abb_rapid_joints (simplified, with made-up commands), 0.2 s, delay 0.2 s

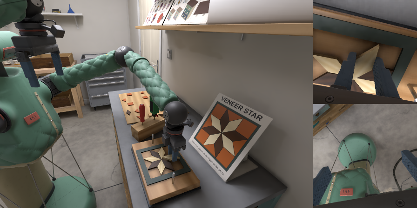R joints 137 55 -86 126 -43 106 -101, 429 -206 410, 0 0 -100, 0 -100 0, 110. L joints 113 2 -117 73 120 -73 83, 843 -193 66, 0 0 -100, 37 -93 0, 28. Torso joints 523. Camera 783 -668 553, -2 89 -45, 100 2 0
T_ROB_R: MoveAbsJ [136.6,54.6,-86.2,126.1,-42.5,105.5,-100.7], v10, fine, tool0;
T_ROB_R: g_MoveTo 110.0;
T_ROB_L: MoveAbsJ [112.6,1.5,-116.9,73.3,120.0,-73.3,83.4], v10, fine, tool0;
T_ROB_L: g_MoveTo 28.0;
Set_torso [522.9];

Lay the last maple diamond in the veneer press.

T_ROB_L: MoveAbsJ [112.1,1.6,-117.0,73.6,119.6,-72.8,83.7], v20, fine, tool0;
T_ROB_L: g_MoveTo 1.0;
